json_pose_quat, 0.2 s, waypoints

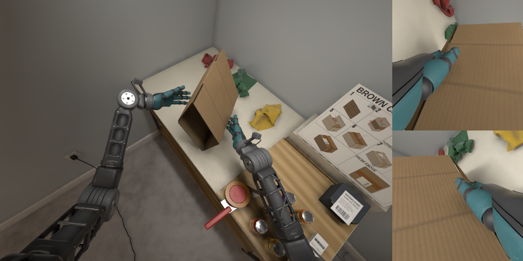R 574 -26 1016, 38 92 -10, 74 -37 -57, 29, tips 56 104 74, 26 144 96, 2 152 104, -18 137 105. L 603 114 1092, -16 -99 -6, -84 10 53, 29, tips 55 -104 74, 27 -144 96, 2 -153 102, -21 -140 102. Base. Head 10 62. Camera 223 11 1597, 46 8 -88, 17 -98 0
{"right": {"position": [0.574, -0.026, 1.016], "rotation": [0.522, -0.713, -0.210, -0.420], "gripper": 0.029, "thumb": [0.056, 0.104, 0.074], "index": [0.026, 0.144, 0.096], "middle": [0.002, 0.152, 0.104], "ring": [-0.018, 0.137, 0.105]}, "left": {"position": [0.603, 0.114, 1.092], "rotation": [0.624, 0.609, -0.400, 0.282], "gripper": 0.029, "thumb": [0.055, -0.104, 0.074], "index": [0.027, -0.144, 0.096], "middle": [0.002, -0.153, 0.102], "ring": [-0.021, -0.140, 0.102]}, "base": [0.000, 0.000, 0.000], "head": [0.174, 1.082]}

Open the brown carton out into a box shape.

{"right": {"position": [0.562, -0.068, 0.991], "rotation": [0.527, -0.709, -0.211, -0.419], "gripper": 0.030, "thumb": [0.055, 0.104, 0.074], "index": [0.027, 0.144, 0.097], "middle": [0.006, 0.156, 0.097], "ring": [-0.019, 0.139, 0.103]}, "left": {"position": [0.595, 0.098, 1.096], "rotation": [0.618, 0.595, -0.413, 0.305], "gripper": 0.027, "thumb": [0.055, -0.104, 0.075], "index": [0.026, -0.144, 0.096], "middle": [0.002, -0.148, 0.107], "ring": [-0.017, -0.145, 0.098]}}
